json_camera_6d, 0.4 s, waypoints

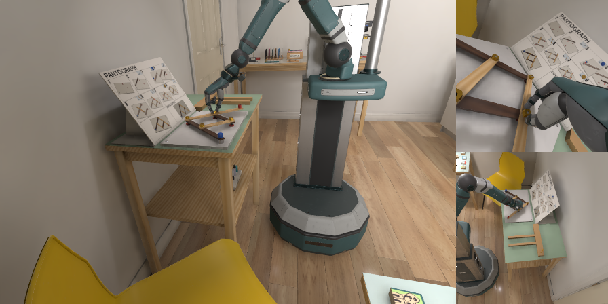R -59 -185 1076, 1 89 45, -99 8 -14, 0, tips 7 35 124, 22 58 126, 6 44 70. Base. Camera 1174, -7 -89 -46
{"arm": {"position": [-0.059, -0.185, 1.076], "rotation": [0.157, 0.443, -0.883, -0.988, 0.075, -0.138], "gripper": 0.000, "thumb": [0.007, 0.035, 0.124], "index": [0.022, 0.058, 0.126], "middle": [0.006, 0.044, 0.070]}, "base": [0.000, 0.000, 0.000]}

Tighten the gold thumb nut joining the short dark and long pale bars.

{"arm": {"position": [-0.059, -0.185, 1.076], "rotation": [0.156, 0.443, -0.883, -0.988, 0.074, -0.138], "gripper": 0.000, "thumb": [0.019, 0.042, 0.122], "index": [0.018, 0.050, 0.123], "middle": [0.006, 0.044, 0.070]}, "base": [0.000, 0.000, 0.000]}
